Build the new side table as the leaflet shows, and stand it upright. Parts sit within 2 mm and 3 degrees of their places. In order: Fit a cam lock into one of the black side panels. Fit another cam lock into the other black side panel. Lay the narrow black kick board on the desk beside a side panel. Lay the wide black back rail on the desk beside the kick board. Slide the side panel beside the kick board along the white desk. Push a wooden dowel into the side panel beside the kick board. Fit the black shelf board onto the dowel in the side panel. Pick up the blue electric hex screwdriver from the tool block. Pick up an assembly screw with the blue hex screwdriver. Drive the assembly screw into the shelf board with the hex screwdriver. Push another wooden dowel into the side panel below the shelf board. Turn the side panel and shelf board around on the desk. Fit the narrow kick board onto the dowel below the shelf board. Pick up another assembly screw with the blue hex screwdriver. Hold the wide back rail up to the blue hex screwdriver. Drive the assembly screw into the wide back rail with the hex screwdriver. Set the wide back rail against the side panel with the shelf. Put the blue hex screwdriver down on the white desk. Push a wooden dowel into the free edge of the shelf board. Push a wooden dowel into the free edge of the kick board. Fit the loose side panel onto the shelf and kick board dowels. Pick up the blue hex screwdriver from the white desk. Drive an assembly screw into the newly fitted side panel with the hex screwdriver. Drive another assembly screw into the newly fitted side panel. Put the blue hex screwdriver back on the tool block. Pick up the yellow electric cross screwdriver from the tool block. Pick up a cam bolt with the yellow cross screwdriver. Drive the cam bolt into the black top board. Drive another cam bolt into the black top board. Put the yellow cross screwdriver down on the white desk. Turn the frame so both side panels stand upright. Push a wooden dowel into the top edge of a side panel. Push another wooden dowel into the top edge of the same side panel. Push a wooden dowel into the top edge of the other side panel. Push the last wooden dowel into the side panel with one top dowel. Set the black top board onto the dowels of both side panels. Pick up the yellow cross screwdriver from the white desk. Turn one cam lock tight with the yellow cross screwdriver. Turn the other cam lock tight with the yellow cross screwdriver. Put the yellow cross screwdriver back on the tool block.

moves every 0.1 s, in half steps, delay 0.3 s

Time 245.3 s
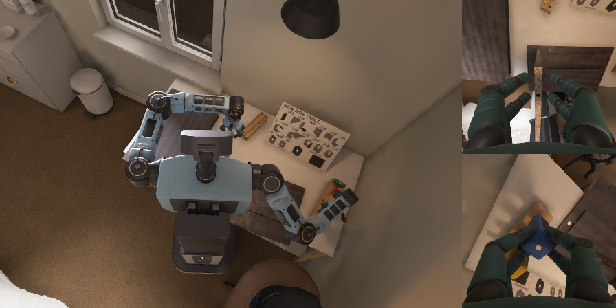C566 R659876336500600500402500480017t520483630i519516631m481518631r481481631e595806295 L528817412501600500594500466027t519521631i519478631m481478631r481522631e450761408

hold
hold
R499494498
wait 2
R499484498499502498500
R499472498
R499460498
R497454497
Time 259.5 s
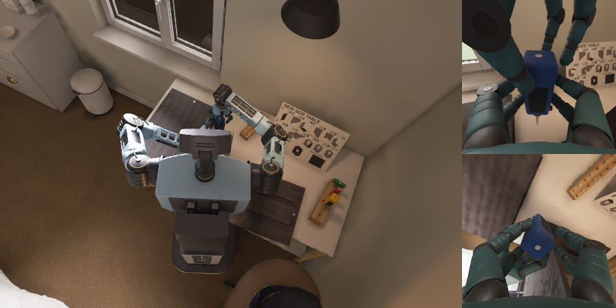C566 R515840442500600500600500506050t518467631i519533631m481533631r481466631e573797395 L514852441564526572575500434034t518524630i519474631m481473631r481524631e417792399

R500440497e510448521
R500436497e508446519
R500440497e507446518
R500450497e504454515
R500464497e503464510
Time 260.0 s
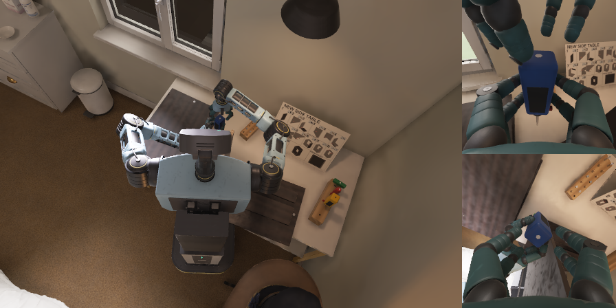C566 R515831443500600500600500506050t518467631i519533631m481533631r481466631e575791397 L514852441564526572575500434034t518524630i519474631m481473631r481524631e417792399

R500478497
hold
hold
hold
hold
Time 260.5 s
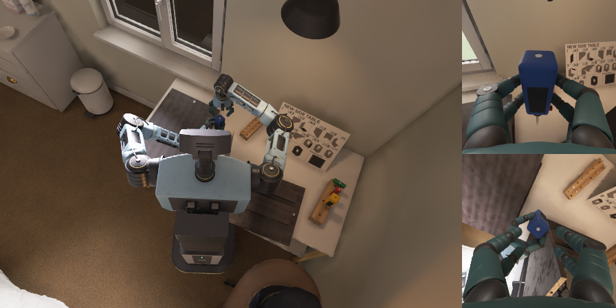C566 R515822443500600500600500506050t518467631i519533631m481533631r481466631e576783400 L514851441564526572575500434034t518524630i519474631m481473631r481524631e417792399

Lt501462478i500555456
hold
R499498496
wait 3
L482492494
L461484491500502500500
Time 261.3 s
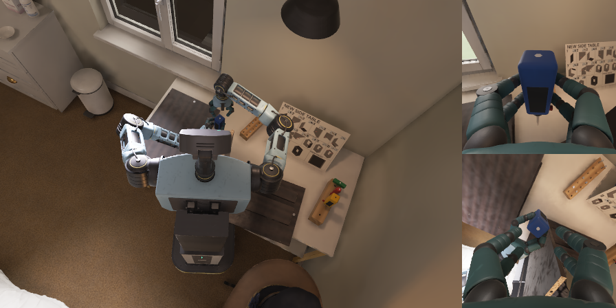C566 R515822443500600500600500506050t518467631i519533631m481533631r481466631e576782400 L514852441564526572575500434034t520524630i519473631m481473631r481524631e417792399

L434474487500504500500
L418468486
L410464486500504500500
L412466485500504500500
L424470488500504500500
L441476489500504500500
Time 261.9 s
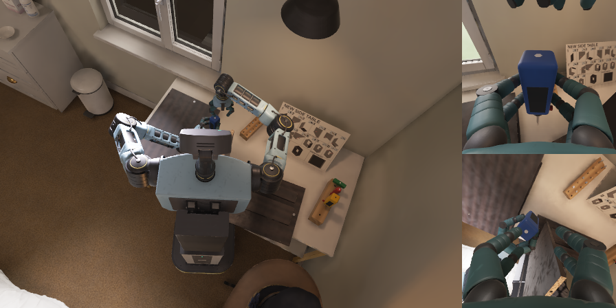C566 R515822443500600500600500506050t518467631i519533631m481533631r481466631e576782400 L505849440565526571574500433034t520524630i519473631m481473631r481524631e408789397

L464484491
L483490496
hold
hold
hold
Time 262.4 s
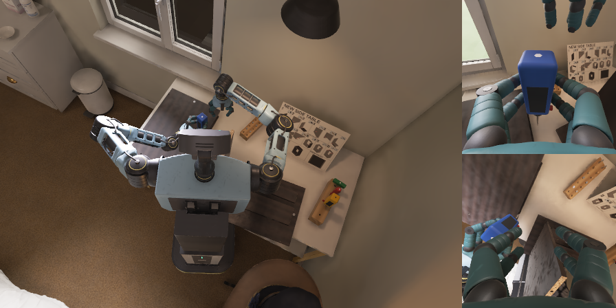C566 R514822442500600500600500506050t518467631i519533631m481533631r481466631e576782400 L490843437567527570572499431034t520524630i519473631m481473631r481524631e394782389

L500498497
B503496496
B510487485
B519474472
B525465462
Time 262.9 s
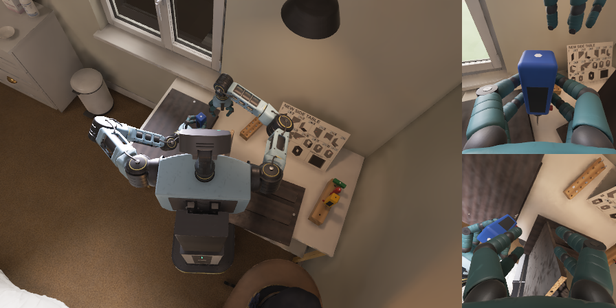C566 R514822443500600500600500506050t518467631i519533631m481533631r481466631e576782400 L490843437567527569572499431034t520524630i519473631m481473631r481524631e393781388

B526463460
L511498501501500502500 B521469467
B512482482
hold
Lt499462479i500555455
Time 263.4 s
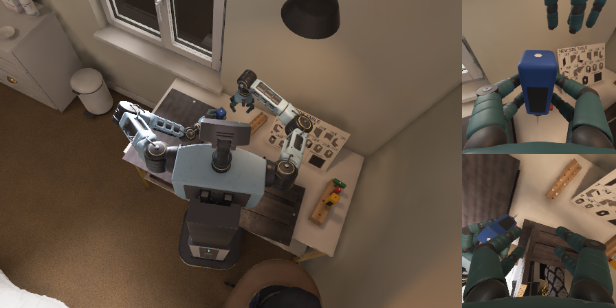C566 R544823451499600499600501495050t518467631i519533631m481533631r481466631e597782400 L519843448574527561564499423034t520524630i519473631m481473631r481524631e414782407

hold
hold
hold
hold
hold
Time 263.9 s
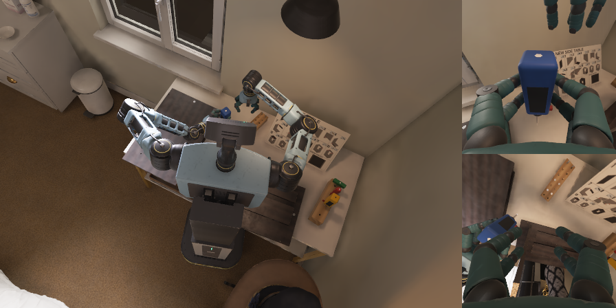C566 R545821449501600500600499493050t518467631i519533631m481533631r481466631e604782400 L520842447575526561563500422034t519524630i519474631m481473631r481524631e420781412

hold
hold
hold
hold
hold
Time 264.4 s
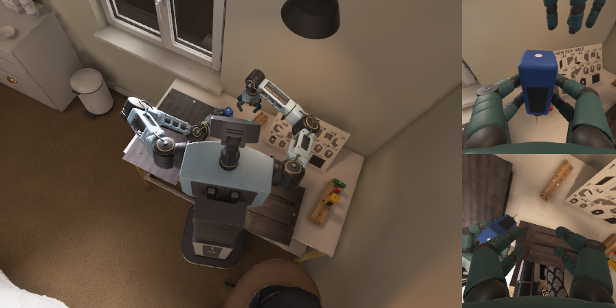C566 R548822450500600500600500493050t518467631i519533631m481533631r481466631e604782400 L523843448575526560563500422034t519524630i519474631m481473631r481524631e421782412

hold
R503494495503502503500
R508482491511506509500
R517468486520510520500e557496471
R523458481525514526500e573494460
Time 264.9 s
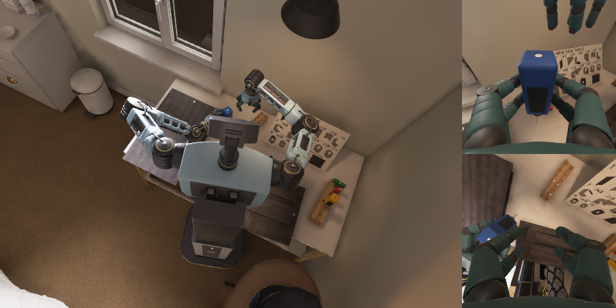C566 R548822450500600500600500493050t518467631i519533631m481533631r481466631e604782400 L523843448575526560563500422034t519524630i519474631m481473631r481524631e421782412

R523458478523512525500e566494460
R516472482e542496472
hold
hold
hold
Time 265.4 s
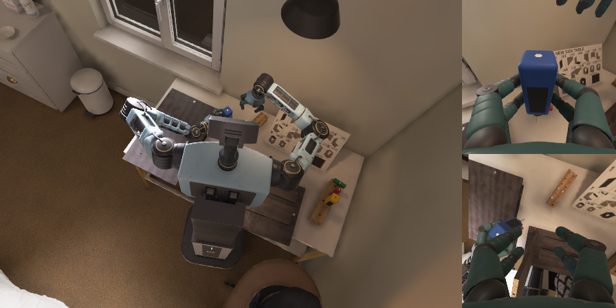C566 R551816448487598514598515487050t518467631i519533631m481533631r481466631e614782394 L523843448575526560563500422034t519524630i519474631m481473631r481524631e421782412

hold
hold
L518504506
L538514518
R500498497 L564526533
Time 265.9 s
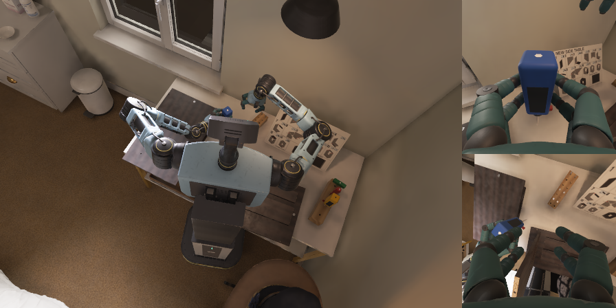C566 R551815448486598515598517487050t518467631i519533631m481533631r481466631e617781393 L523843448575526560563500422034t519524630i519474631m481473631r481524631e421781412

L582534541
L595538548
L602542550
L605544553
L605544553
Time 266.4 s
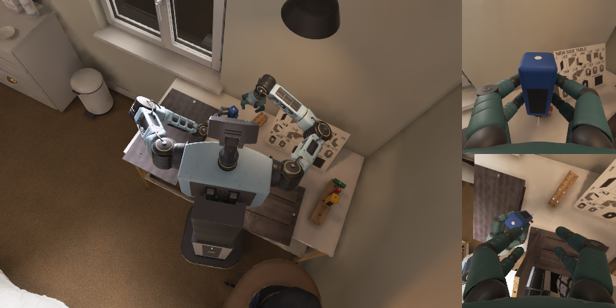C566 R551815448486598515598516487050t518467631i519533631m481533631r481466631e616781393 L533848454575526560562500422034t519524630i519473631m481473631r481524631e429785416

L599540550500498500500
L590536545
L568538534
L546540524t500463480m500555455
L525544511
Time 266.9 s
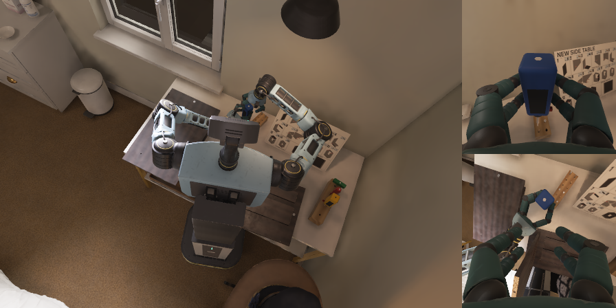C566 R551815448486598515598516487050t518467631i519533631m481533631r481466631e616781393 L554857466576526560562500422034t519524630i519473631m481473631r481524631e452794420

L510548502
L502548499
L497546497
L497532497
hold
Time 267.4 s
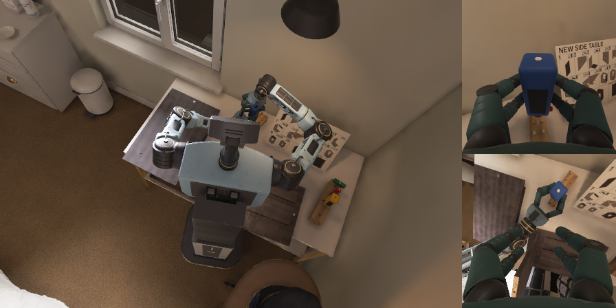C566 R551815448485598515598517487050t518467631i519533631m481533631r481466631e616781393 L563866470575526561563500422034t519524630i519474631m481473631r481524631e466802416

L497504497
hold
L497498497
hold
hold
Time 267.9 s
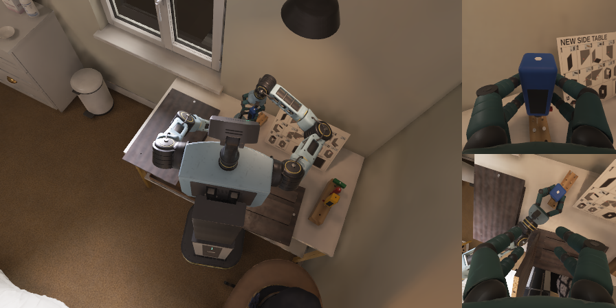C566 R551815448485598515598517487050t518467631i519533631m481533631r481466631e616781393 L562872470575526561563500422034t519524630i519474631m481473631r481524631e469805413

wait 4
L489496499
L482496500
L477498501
L480500498
L486504499
L493506498
hold
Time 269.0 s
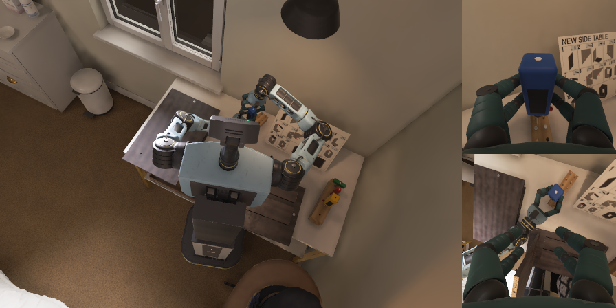C566 R551815448485598515598517487050t518467631i519533631m481533631r481466631e616781393 L560872470575526561563500422034t519524630i519474631m481473631r481524631e468805413

hold
L497498497
hold
hold
hold
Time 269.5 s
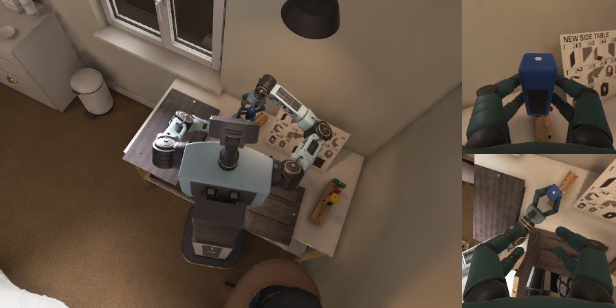C566 R551815448485598515598517487050t518467631i519533631m481533631r481466631e616781393 L559873471575526561563500422034t519524630i519474631m481473631r481524631e468806413

L497496497
hold
L495494497
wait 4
L500498497
L500500497
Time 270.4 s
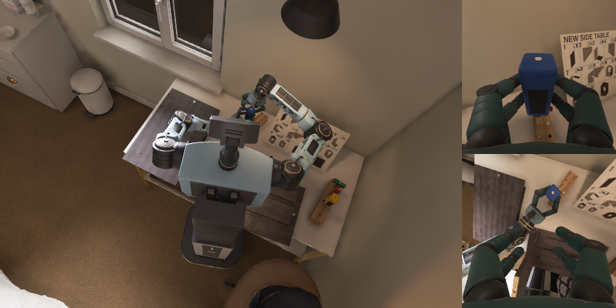C566 R551815448485598515598517487050t518467631i519533631m481533631r481466631e616781393 L558873471575526561563500422034t519524630i519474631m481473631r481524631e467806413

hold
L497500497t500463481i500555454
L497500497
L497500497
L497500497
L497500497
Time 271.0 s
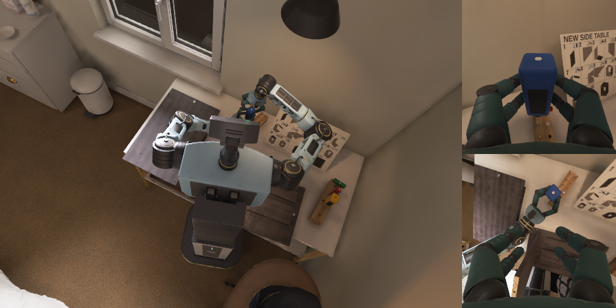C566 R551815448485598515598517487050t518467631i519533631m481533631r481466631e616781393 L559873471575526561563500422034t519524630i519474631m481473631r481524631e467806413

L497500497
hold
hold
L500502497
hold
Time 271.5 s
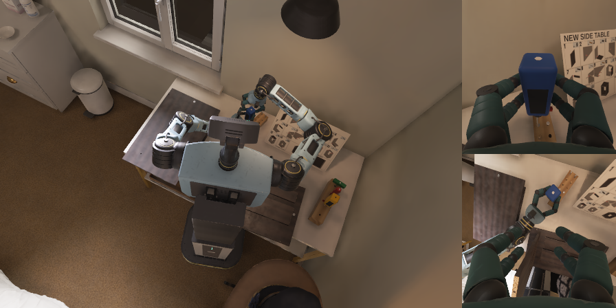C566 R551815447485598515598517487050t518467631i519533631m481533631r481466631e616781393 L558874471575526561563500422034t519524630i519474631m481473631r481524631e468806413

hold
hold
hold
L499496498
L497494497
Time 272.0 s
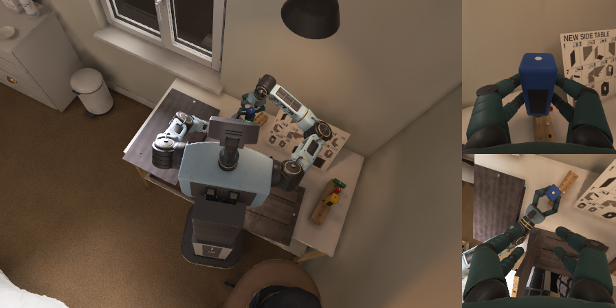C566 R551815447485598515598517487050t518467631i519533631m481533631r481466631e616781393 L559874470575526561563500422034t519524630i519474631m481473631r481524631e468806412

hold
L499492498
hold
hold
hold
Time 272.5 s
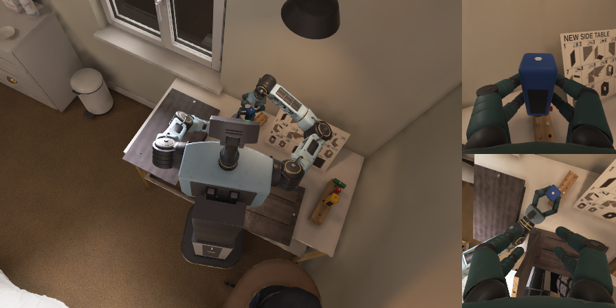C566 R551815448485598515598517487050t518467631i519533631m481533631r481466631e616781393 L559874471575526561563500422034t519524630i519474631m481473631r481524631e467806413

hold
L497498497
L497500497
L497502497
L499504496
L499504496
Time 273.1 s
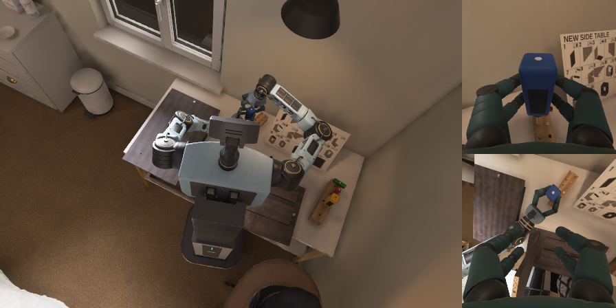C566 R551815448485598515598517487050t518467631i519533631m481533631r481466631e616781393 L559873471575526561563500422034t519524630i519474631m481473631r481524631e467806413

L499504496
L497504497
hold
L499498498
L499496498
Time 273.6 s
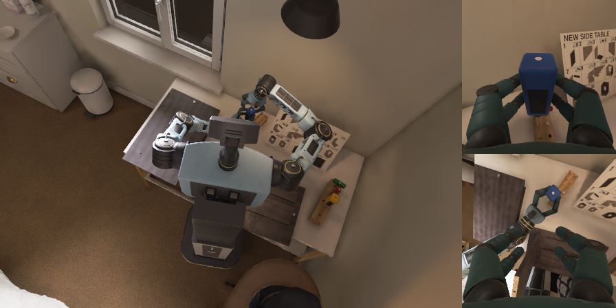C566 R551815447485598515598517487050t518467631i519533631m481533631r481466631e616781393 L558874470575526561563500422034t519524630i519474631m481473631r481524631e468807412

hold
hold
L497498497
L497500497
hold
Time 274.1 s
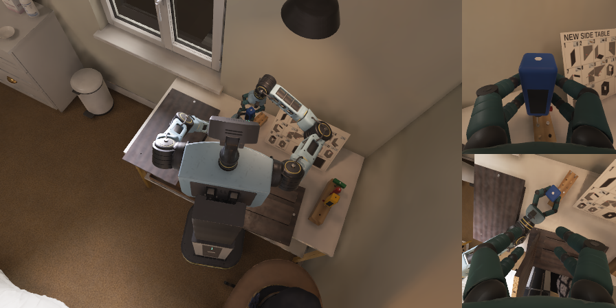C566 R551815448485598515598517487050t518467631i519533631m481533631r481466631e616781393 L558875471575526561563500422034t519524630i519474631m481473631r481524631e468807412

L499502496
hold
L499500498
L500498497
hold
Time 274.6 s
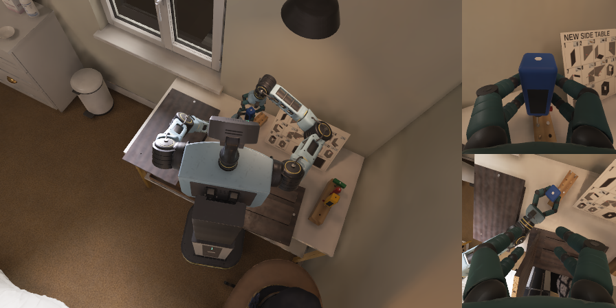C566 R551815447485598515598517487050t518467631i519533631m481533631r481466631e616781393 L558875471575526561563500422034t519524630i519474631m481473631r481524631e468807412

hold
L499500496
L499502496
Lt500463482r499447458
hold
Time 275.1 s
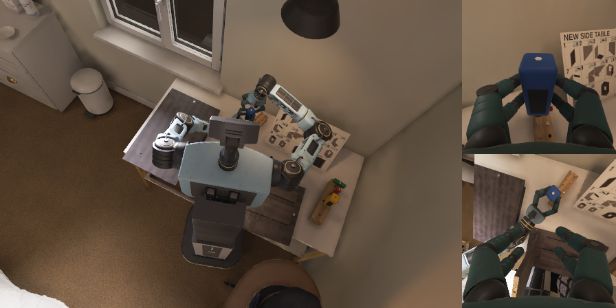C566 R551815448485598515598517487050t518467631i519533631m481533631r481466631e616781393 L559875470575526561563500422034t519524630i519474631m481473631r481524631e468807412

L496498495
hold
L497500497
hold
L497502497
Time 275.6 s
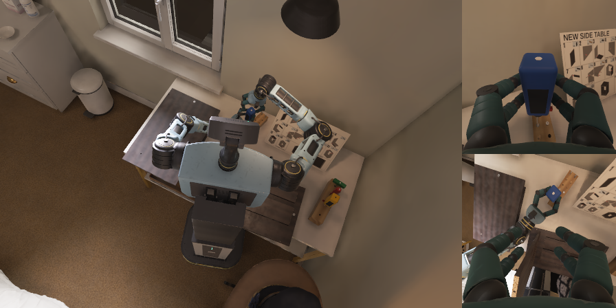C566 R551815447485598515598517487050t518467631i519533631m481533631r481466631e616781393 L559875470575526561563500422034t519524630i519474631m481473631r481524631e468807412

hold
hold
L496500498
hold
hold
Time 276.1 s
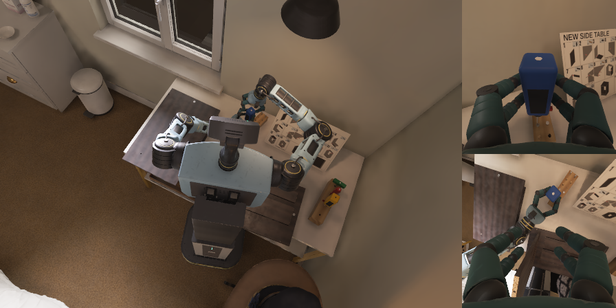C566 R551815447485598515598517487050t518467631i519533631m481533631r481466631e616781393 L558875470575525561563500422034t519524630i519474631m481473631r481524631e468807412

L499500498
hold
hold
L497498500
hold
